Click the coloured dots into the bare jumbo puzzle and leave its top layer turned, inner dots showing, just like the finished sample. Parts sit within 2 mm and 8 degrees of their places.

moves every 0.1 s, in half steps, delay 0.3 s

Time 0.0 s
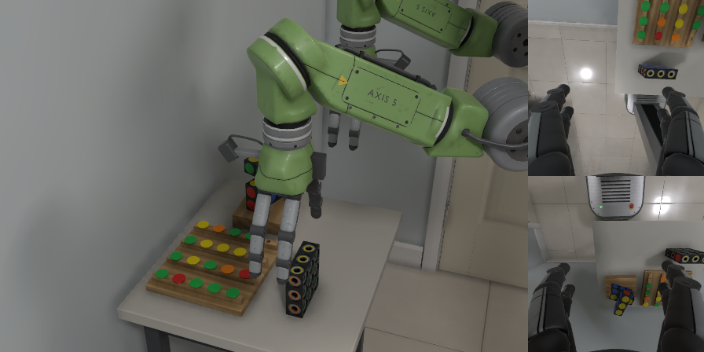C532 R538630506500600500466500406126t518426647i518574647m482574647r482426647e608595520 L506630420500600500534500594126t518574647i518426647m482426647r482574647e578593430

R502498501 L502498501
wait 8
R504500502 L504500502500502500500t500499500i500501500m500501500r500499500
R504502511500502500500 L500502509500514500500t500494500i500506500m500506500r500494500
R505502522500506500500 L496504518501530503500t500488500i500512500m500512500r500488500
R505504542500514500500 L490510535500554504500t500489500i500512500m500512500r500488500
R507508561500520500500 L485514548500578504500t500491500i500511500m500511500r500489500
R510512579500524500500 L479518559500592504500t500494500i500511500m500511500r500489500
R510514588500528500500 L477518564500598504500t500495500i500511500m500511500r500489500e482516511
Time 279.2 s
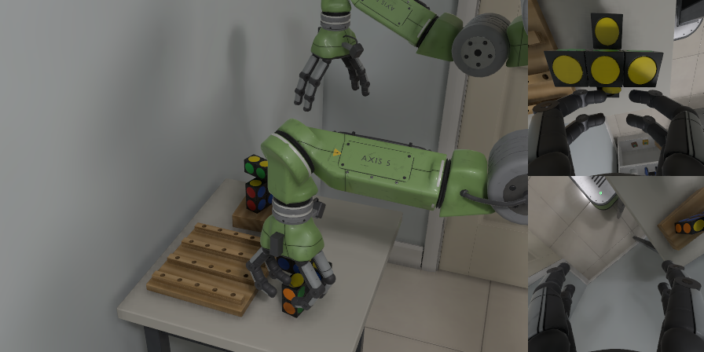C532 R533640559500600500413500451126t518426647i518574647m482574647r482426647e597601524 L507672438498600492583498444027t519523631i518480628m482477631r482522630e582607420

L501490498
L500490500497500497500
L500490500500500496500i500493502
L501496498504496486500i500499500
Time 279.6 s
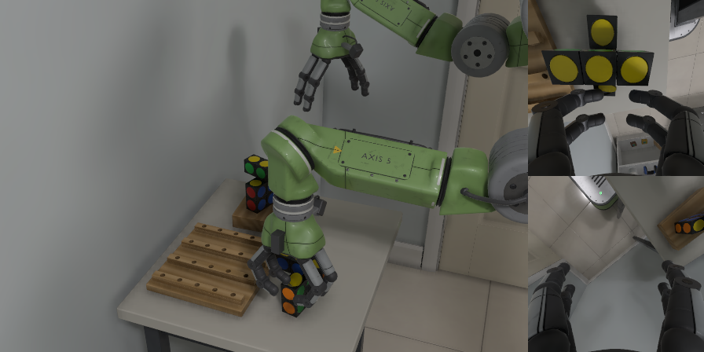C532 R533640559500600500413500451126t518426647i518574647m482574647r482426647e597601524 L508671438499600491582496444033t519523631i518475634m482477631r482522630e582606420

L501500498511494476500i500508496
L498502499517494468500i500512494
L498504499521492464500i500511494
L498506499532492464500i500507496
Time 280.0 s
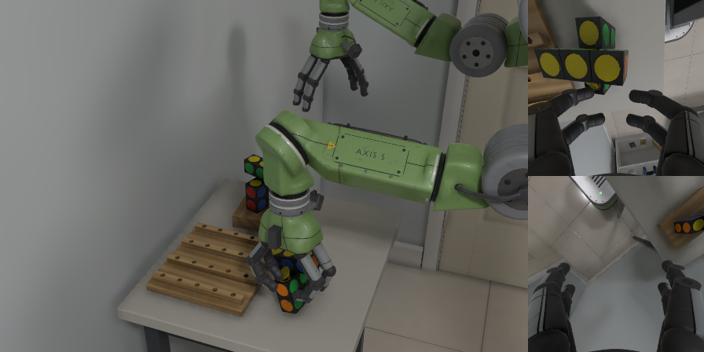C532 R533640559500600500413500451126t518426647i518574647m482574647r482426647e597601524 L508669438503600492583493444044t519524631i518463638m482477631r482522630e579605421

L498506499543494469500
L497506501549494481500
L497506501548494491500
L501506503543496498500
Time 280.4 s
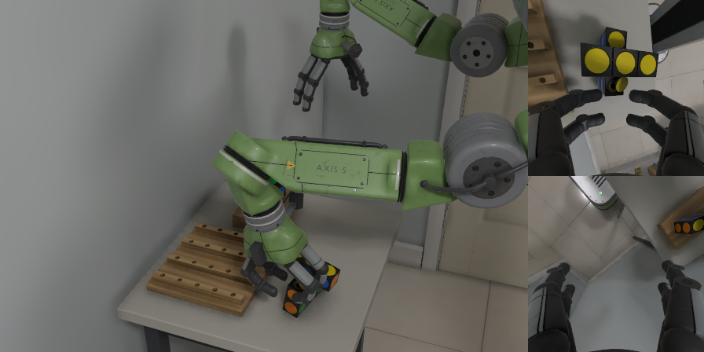C532 R533640559500600500413500451126t518426647i518574647m482574647r482426647e597601523 L508670438527596510582482446032t519523631i518475631m482477631r482522630e567601422

L501506503538496500500
L501504503524496500500
L500502500512498499500
L500500500504500500500
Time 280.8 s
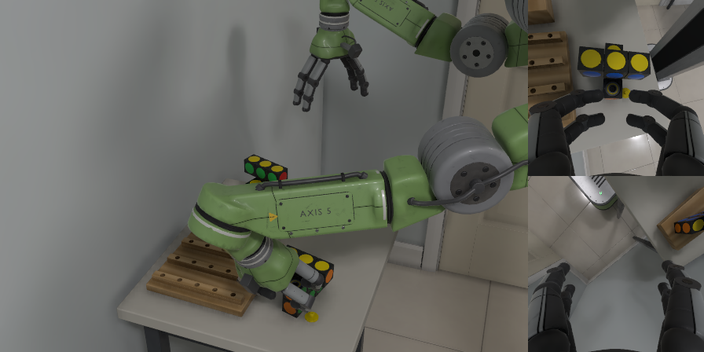C532 R533640559500600500413500451126t518426647i518574647m482574647r482426647e597601523 L507671440535584541583493444031t519523631i518476631m482477631r482522630e561601418

Le504512500
hold
hold
hold
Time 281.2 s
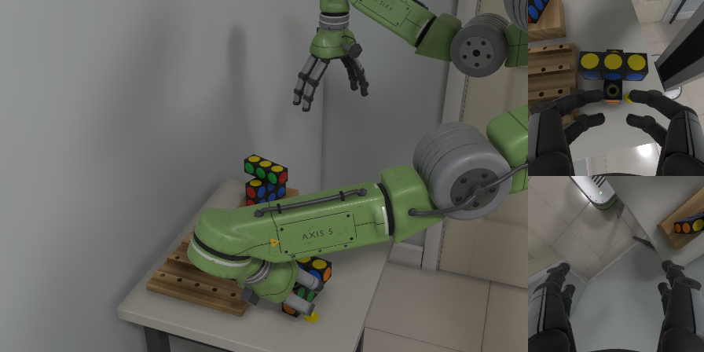C532 R533640559500600500413500451126t518426647i518574647m482574647r482426647e597601523 L507671440534578552584500445031t519523631i518476631m482477631r482522630e560602417

L497498497t500496500i500505500m500505500r500496500
L493496492497500501500
L488494488485502504500i500505500m500505500r500495500
L485492484472504507500t499497500i500505500m500505500r500495500
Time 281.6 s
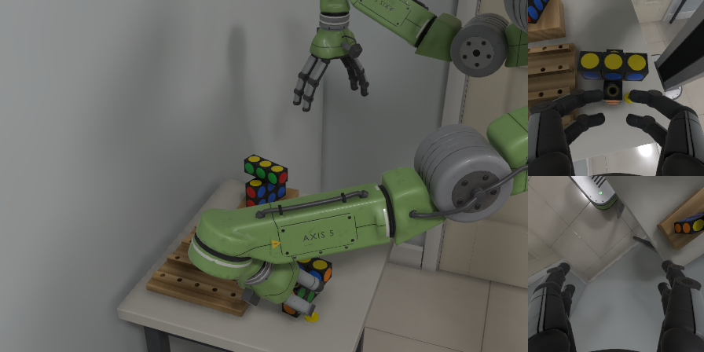C532 R533640559500600500413500451126t518426647i518574647m482574647r482426647e597601523 L507671440534578552584500445031t519523631i518477631m482477631r482522630e560603417

L485490484463506509500t499497500i500505500m500505500r500496500
L491492487458506509500t500497500i500505500m500505500r500496500
L496496494457506511500t500496500i500505500m500505500r500496501
L499502497457506511500t500496500i500505500m500504500r500496501
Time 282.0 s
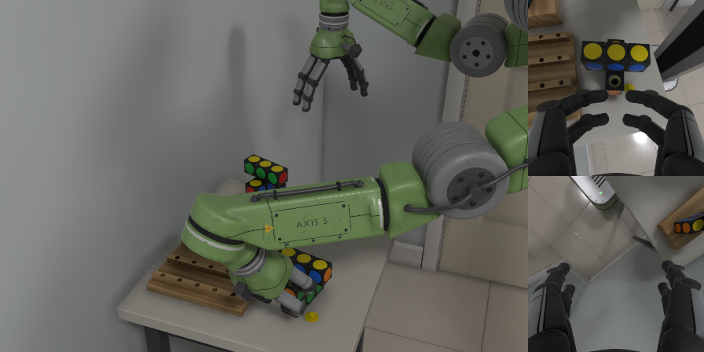C532 R532640559500600500413500451126t518426647i518574647m482574647r482426647e597601523 L504670437532586540583495444020t518519631i518483631m482484631r482517630e559602417

L502518501463506509500t500496500r500496500
L502532501470504508500t500496500
L504544502482502505500t500500499i500502499m500502499r500498499
L504548502492500503500t500498498i500505497m500505497r500494497
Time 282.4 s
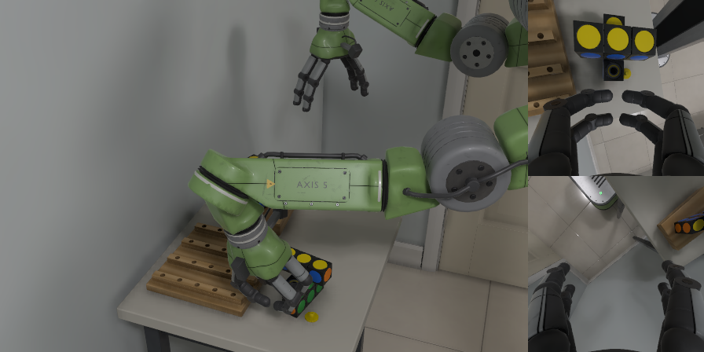C532 R533640559500600500413500451126t518426647i518574647m482574647r482426647e597601523 L503671435527596511581483444009t518514631i518489631m482489631r482512631e562602421

L505544503t500500499i500501500m500501500r500499500
L505536503t500497499i500503499m500503499r500497499
L509520509t500499501i500497501m500498501r500502501
L511506514t500499501i500498501m500498501r500502501
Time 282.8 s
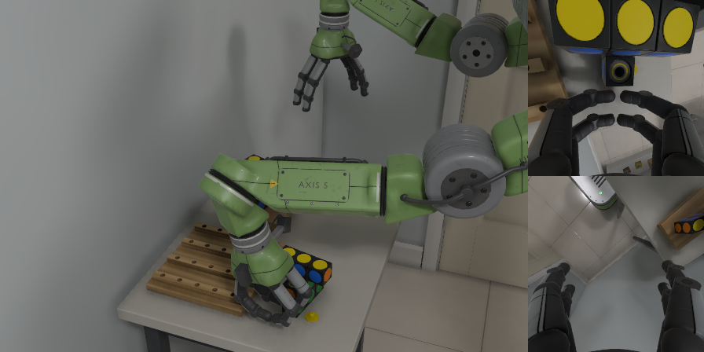C532 R533640559500600500413500451126t518426647i518574647m482574647r482426647e597601523 L503680435525597499581479445003t518512630i518492629m482492629r482508629e562606423

L514500517
L515498520
L518500519
L516500518
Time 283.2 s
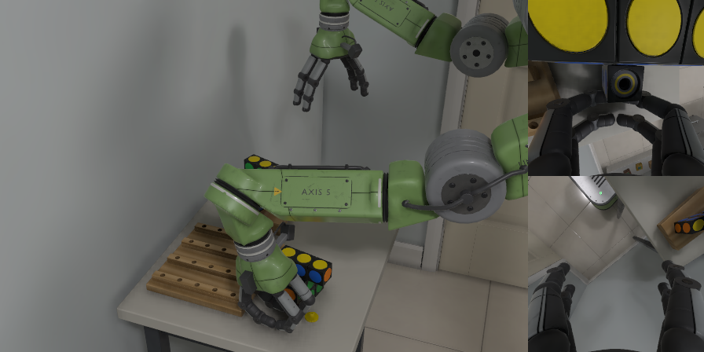C532 R533640559500600500413500451126t518426647i518574647m482574647r482426647e597601523 L504684437525597500581479445003t518510630i518491630m482491630r482509630e563608423

L514500517
L511498514
L504498502
L497498492
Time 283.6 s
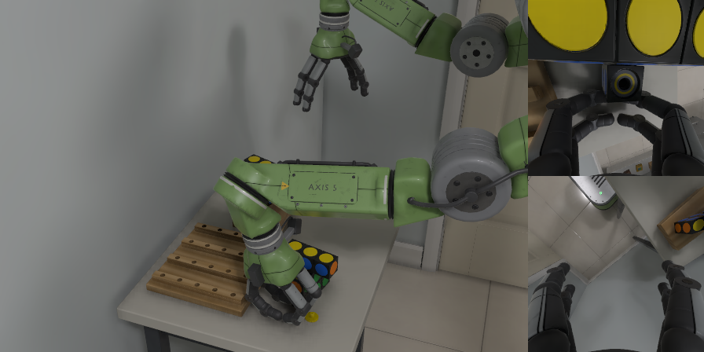C532 R533640559500600500413500451126t518426647i518574647m482574647r482426647e597601523 L507684441525597500581479445003t518510630i518491630m482491630r482510630e565608424

L496500489
L496500494
hold
L501498498
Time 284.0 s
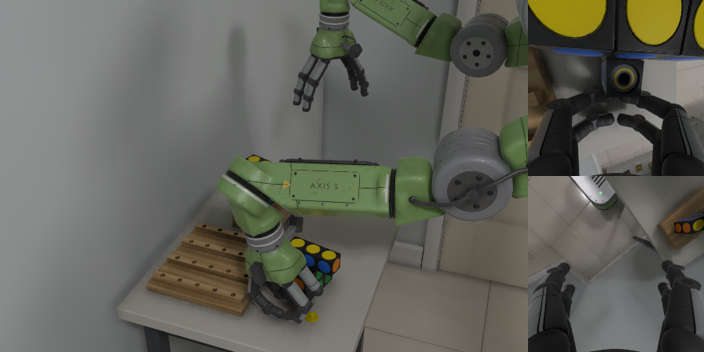C532 R533640559500600500413500451126t518426647i518574647m482574647r482426647e597601523 L507684442525597500581479445004t518510630i518491630m482491630r482510630e566608424

hold
hold
hold
L501488498500498500500t500505500i500494500m500494500r500506500
L502474501499496502500t500511500i500488500m500488500r500511500
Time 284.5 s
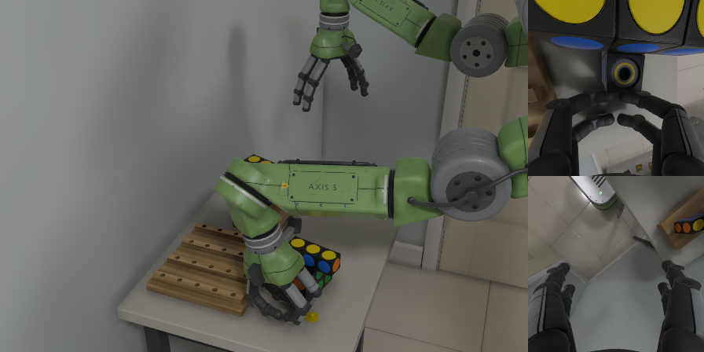C532 R533640559500600500413500451126t518426647i518574647m482574647r482426647e597601523 L507684441525597500581479445004t518510630i518491630m482491630r482510630e565608424

L506450501501502503500t500512500i500487500m500487500r500512500
L511430501503514503500m500491500
L516422499506532505500
L521428497510550507500
L524448496512562508500
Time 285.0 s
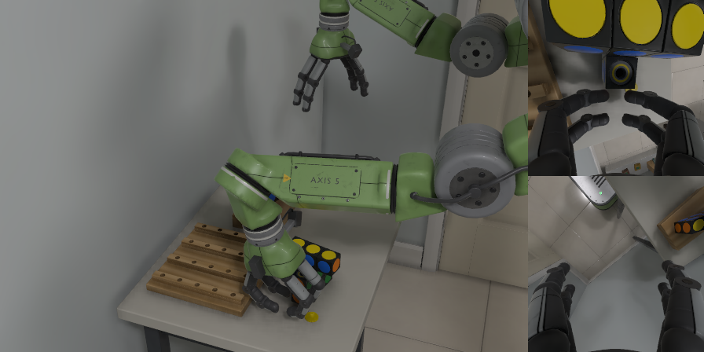C532 R532640559500600500413500451126t518426647i518574647m482574647r482426647e597601523 L507679441524597500582480446022t518520630i518481630m482481630r482518630e567606423

L522470495510570507500
L523490493511574505500
L521498492511578505500
L520502490511584505500
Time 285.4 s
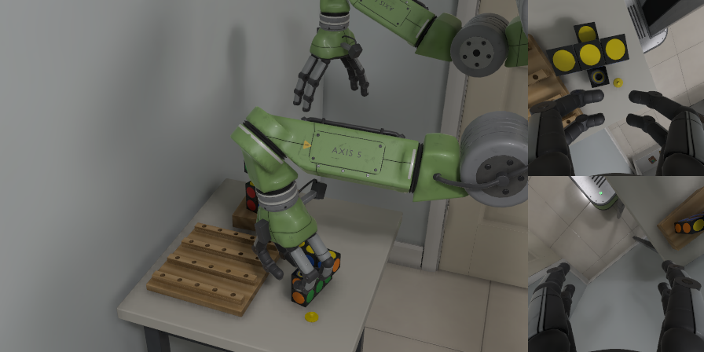C532 R533640559500600500413500451126t518426647i518574647m482574647r482426647e597601523 L511664441518598499561488422030t518523630i518477630m482477631r482523631e574601422

L517500488510590507500
L515500487508596506500
L512500488508600506500
L509502489506606505500
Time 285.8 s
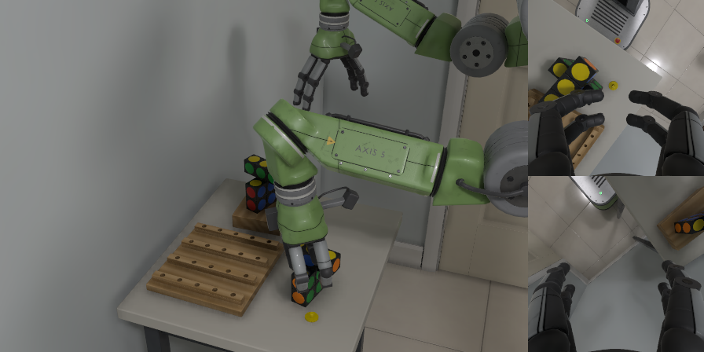C532 R533640559500600500413500451126t518426647i518574647m482574647r482426647e597601524 L515663439512599498509497400030t518523630i518477630m482477631r482523631e581605420

L507502490505610504500
L503500493505606504500
L500502496503598503500
L499514497501576503500
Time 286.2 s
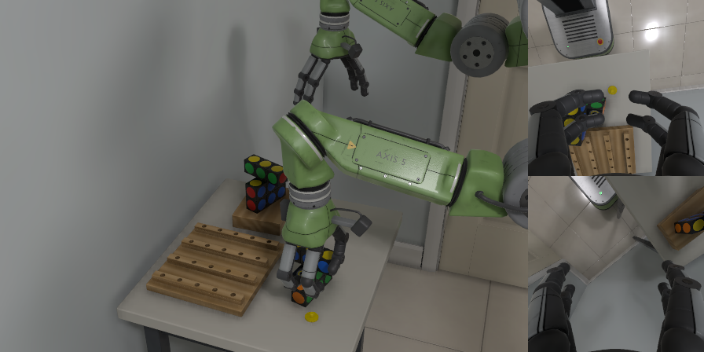C532 R533640559500600500413500451126t518426647i518574647m482574647r482426647e597601524 L517663437506600497441501419031t518523630i518477630m482477631r482523631e587609418

L499530497499552502500
L499546497500528500500
L500554500
L503552499
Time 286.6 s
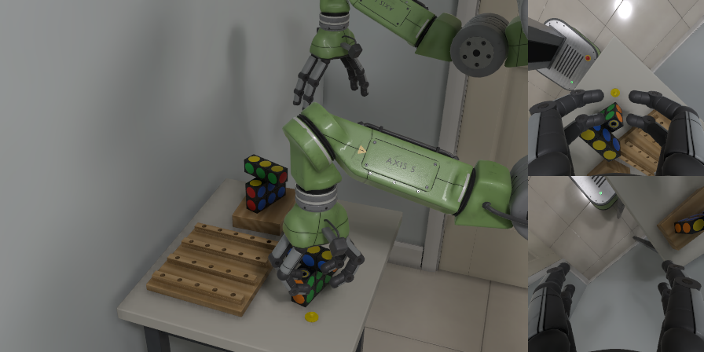C532 R533640559500600500413500451126t518426647i518574647m482574647r482426647e597601524 L517665436501600497403500474031t518523630i518477630m482477631r482523631e590614418

L503542499
L503530499
L502520501
L503510499
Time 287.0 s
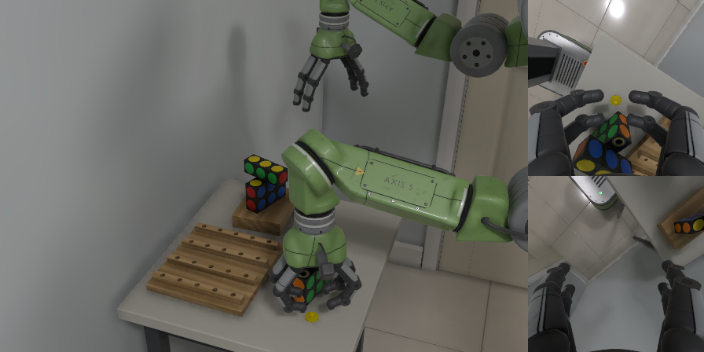C532 R533640559500600500413500451126t518426647i518574647m482574647r482426647e597601524 L517675436501600496401501487031t518523630i518477630m482477631r482523631e590618418

Le503538499
hold
hold
hold
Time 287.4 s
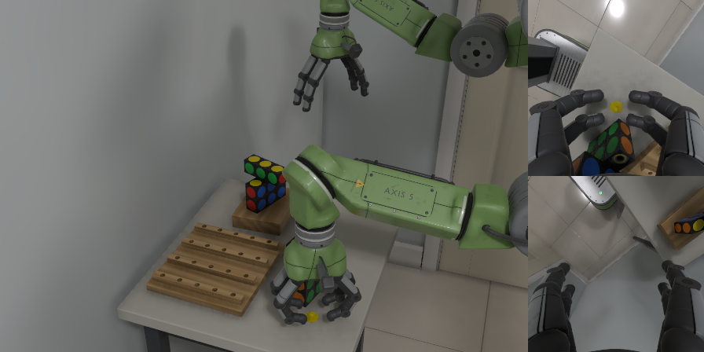C532 R533640559500600500413500451126t518426647i518574647m482574647r482426647e597601523 L517680436501600496401501486031t518523630i518477630m482477631r482523631e590620418

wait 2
L500500500500510500500
L497500501502524501500
L495502502502534501500
L493508501499536502500
L496518500499526502500
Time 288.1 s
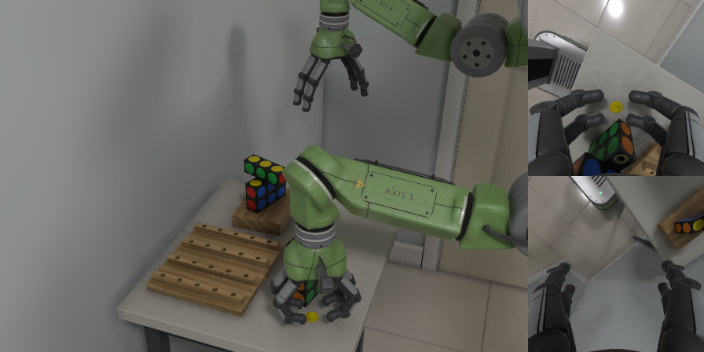C532 R533640559500600500413500451126t518426647i518574647m482574647r482426647e597601524 L517680436501600496400501491031t518523630i518477630m482477631r482523631e590620418

L500526500
L503524499500502500500
L503518499
L501510498
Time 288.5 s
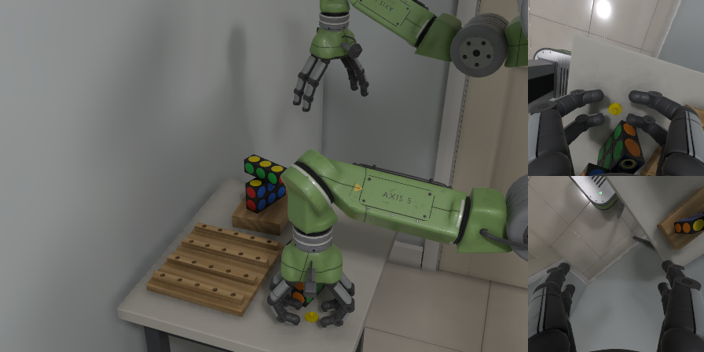C532 R533640559500600500413500451126t518426647i518574647m482574647r482426647e597601524 L515683436499600497401500512031t518523630i518477630m482477631r482523631e590621418

hold
hold
hold
L502500501t500494500i500505500m500505500r500495500
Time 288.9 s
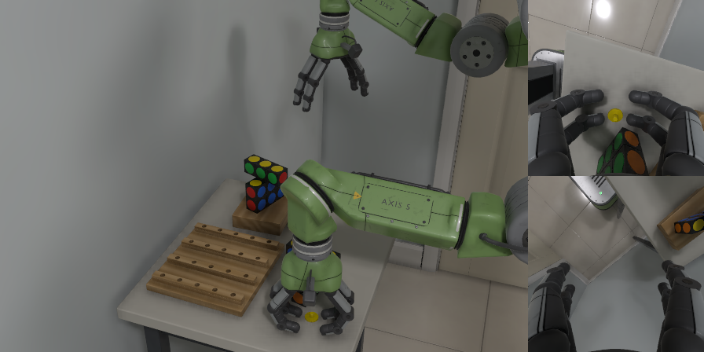C532 R533640559500600500413500451126t518426647i518574647m482574647r482426647e597601524 L515686436500600496401500512031t518523630i518477630m482477631r482523631e590622418

L502502501i500510500m500510500
Li500505500m500505500r500495500
Lt500497500i500505500m500505500r500495500
Li500504500m500503500r500495500
Lt500498500m500501500r500499500
Lt500497500i500502500m500500499r500500499
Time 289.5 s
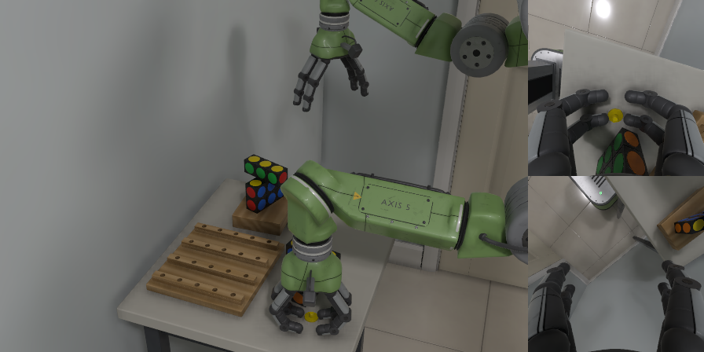C532 R533640559500600500413500451126t518426647i518574647m482574647r482426647e597601524 L515687436499600496401500512018t518518630i518483631m482484631r482518631e590622418

Lt500500499i500502499m500503498r500497498
Lt500499498i500504497m500506497r500493497
Lm500507497
Lt500498499i500504498r500492497
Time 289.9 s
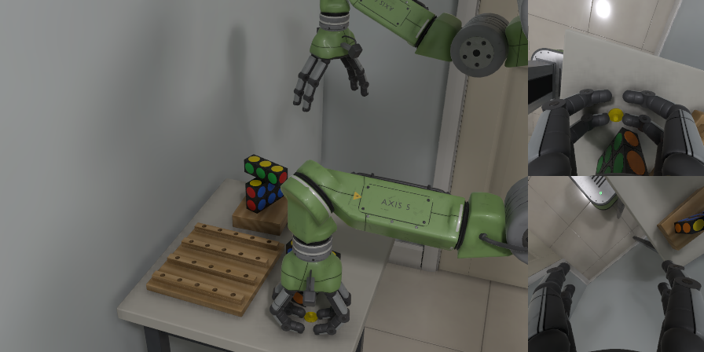C532 R533640559500600500413500451126t518426647i518574647m482574647r482426647e597601524 L515687436499600496401500512012t518515631i518487631m482484631r482517631e590622418

L501498498m500508497
L501492498i500501500
L503486499r500493497
L502476501
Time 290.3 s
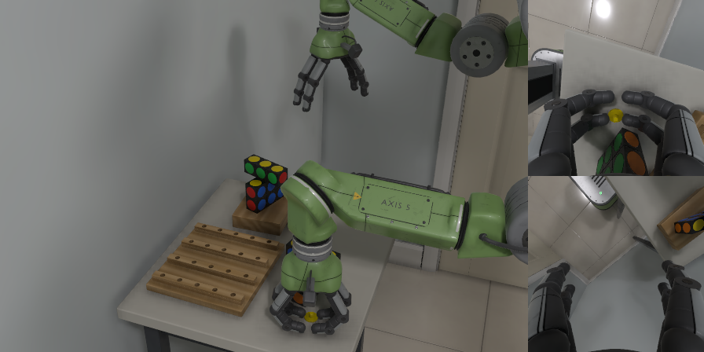C532 R533640559500600500413500451126t518426647i518574647m482574647r482426647e597601524 L515687436499600496401500512007t518514629i518491628m482484631r482517630e590622418

L500468500
L501468498
L501476498
hold
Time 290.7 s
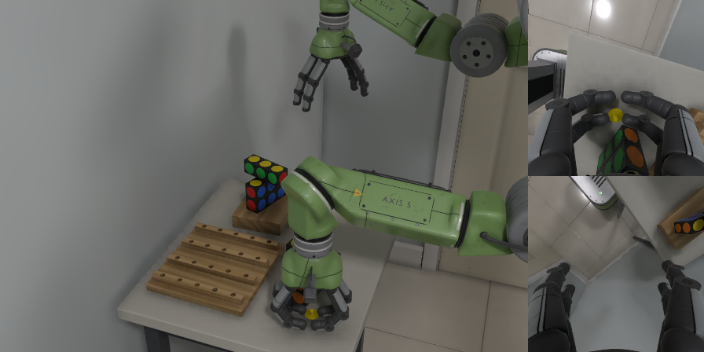C532 R533640559500600500413500451126t518426647i518574647m482574647r482426647e597601524 L515684436499600496401500512005t518513629i518492628m482484631r482517631e590622418

hold
hold
L502498501
L502496501
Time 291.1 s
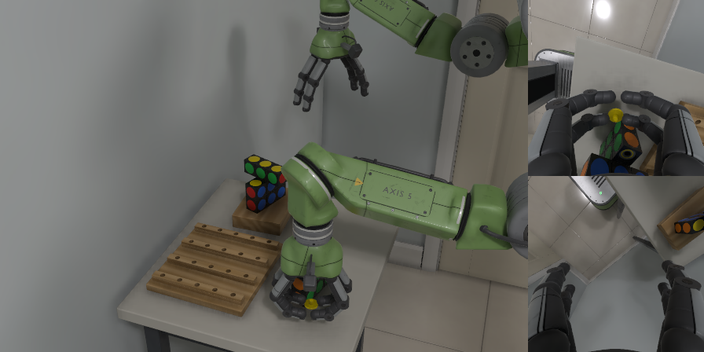C532 R533640559500600500413500451126t518426647i518574647m482574647r482426647e597601524 L515679436499600496401500512005t518513629i518492628m482484631r482517631e590621418

L504484502501496503500
L505468504502494505500
L506440516507500514500
L506418529511508525500
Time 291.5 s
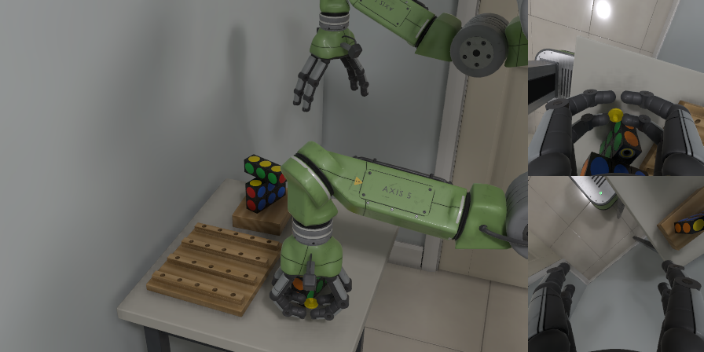C532 R533640559500600500413500451126t518426647i518574647m482574647r482426647e597601524 L515679436499600496401500512005t518513629i518492628m482484631r482517631e590620418

L508412541513520534500
L509420548511530543500
L509446553508536545500
L508472554504538548500
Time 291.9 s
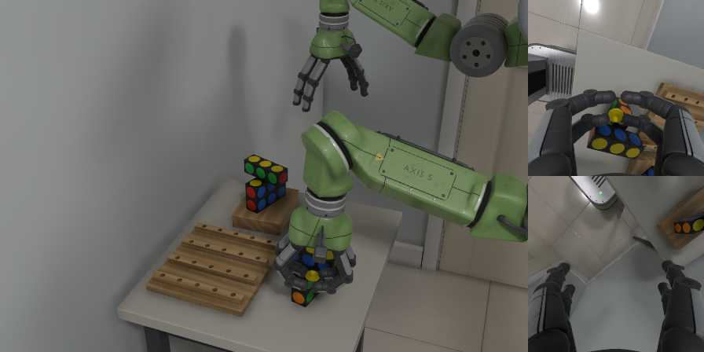C532 R533640559500600500413500451126t518426647i518574647m482574647r482426647e597601524 L516665441486599502402486513005t518513629i518492628m482484631r482517631e595618416

L507488556501540551500
L508492554497544554500
L508494554490546555500
L510494555485546557500
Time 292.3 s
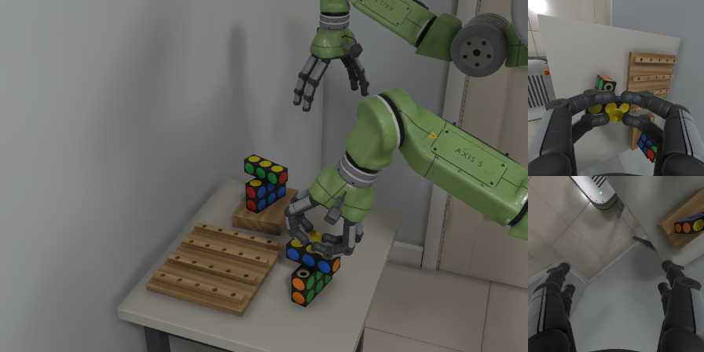C532 R533640559500600500413500451126t518426647i518574647m482574647r482426647e597601524 L516655453456589512418455536005t518513629i518492628m482484631r482517631e606618407

L511492558477544560500
L512494560472544562500
L512504560465542566500
L514518559457540568500
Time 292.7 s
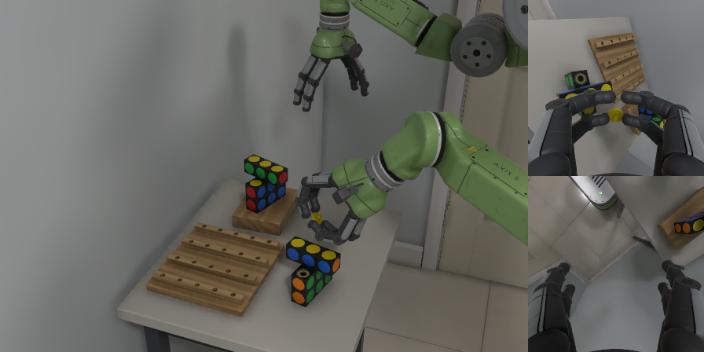C532 R533640559500600500413500451126t518426647i518574647m482574647r482426647e597601524 L517653464431568523457435563005t518513629i518492628m482484631r482517631e608618391

L518540561452534570500
L521558560449530571500
L520568553449522567500
L517566543453516555500
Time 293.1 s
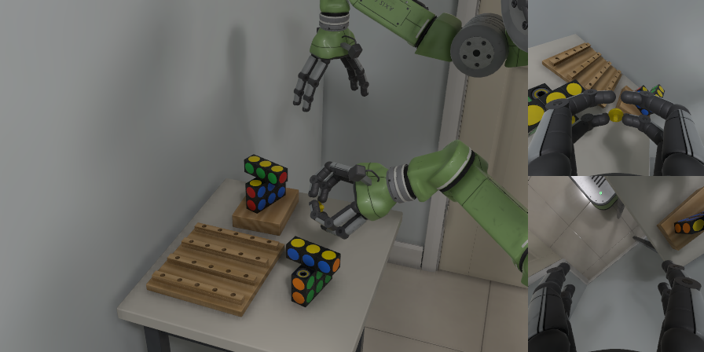C532 R533640559500600500413500451126t518426647i518574647m482574647r482426647e597601524 L518655478414540531507449586005t518513629i518492628m482484631r482517631e595621384

L512558527465510537500
L508548512478506519500
L504540502489502506500
L501536498
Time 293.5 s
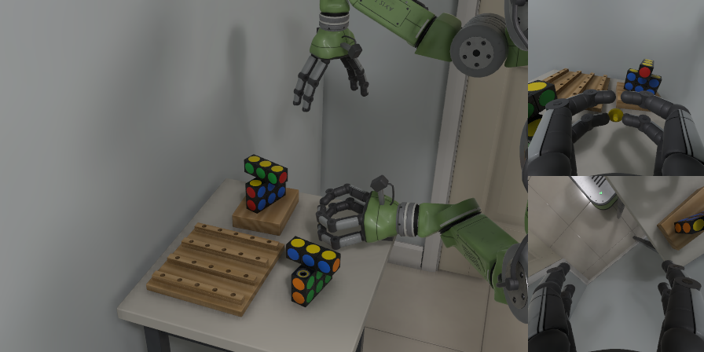C532 R533640559500600500413500451126t518426647i518574647m482574647r482426647e597601524 L522668488407512535534492594005t518513629i518492628m482484631r482517631e585629395

L501528498500500500500
L501518498
L501508498
hold
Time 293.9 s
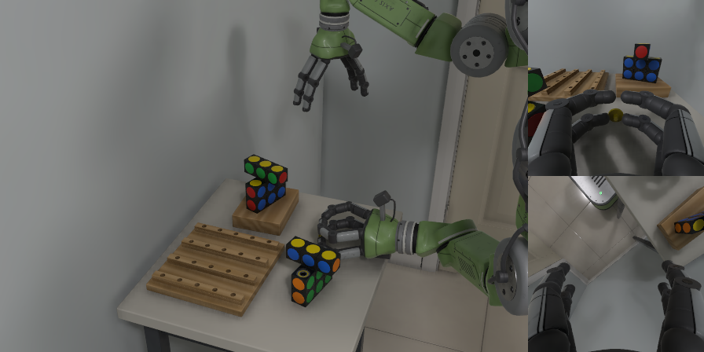C532 R533640559500600500413500451126t518426647i518574647m482574647r482426647e597601524 L522677489407510535536500593005t518513629i518492628m482484631r482517631e584631401

hold
L503500499t500501500
Lt500503501i500497501m500504498r500496498
Lt500507501i500490502m500498499r500502499
L500500500t500509502i500486503m500494500r500506500
Lm500493500r500507500
